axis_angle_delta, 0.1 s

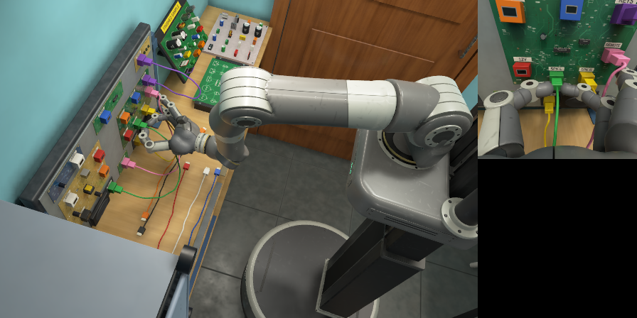R 737 -6 982, 99 -3 -11, -3 -100 1, 11, tips 0 -19 158, 30 104 172, 0 15 160, -30 105 171. Base. Camera 342 651 1946, 8 -56 -83, -95 -31 11

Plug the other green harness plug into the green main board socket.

position: 0.1 0.0 0.0; rotation: -0.43 -0.21 -0.88 0.1; gripper: 2.7; thumb: 0.0 -0.9 0.0; index: 0.0 1.8 -1.2; middle: 0.0 1.0 0.0; ring: 0.0 1.6 -1.1
